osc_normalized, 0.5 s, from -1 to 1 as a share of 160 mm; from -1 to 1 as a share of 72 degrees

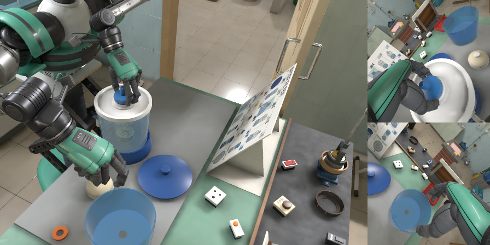R 521 -454 268, -1 -1 -100, 97 26 -1, 66, tips 15 6 124, 24 87 125, 7 87 125, -10 40 66, -22 39 59. L 382 -154 231, -1 0 -100, -94 34 1, 49, tips 15 -15 124, 24 -79 125, 6 -79 125, -10 -42 56, -22 -42 51. Base. Camera 812 -761 800, -26 70 -67, 90 42 9

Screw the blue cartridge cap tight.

[0.000, 0.000, 0.000, 0.000, 0.000, 0.000, -0.37, 0.000, 0.000, 0.000, 0.000, 0.000, 0.000, 0.000, 0.000, 0.000, 0.000, 0.000, 0.000, 0.000, 0.000, 0.000, 0.005, -0.001, -0.009, -0.009, -0.002, -0.777, 0.28, 0.000, 0.000, 0.000, 0.000, 0.000, 0.000, 0.000, 0.000, 0.000, 0.000, 0.000, 0.000, 0.000, 0.000, 0.000, 0.000, 0.000, 0.000]
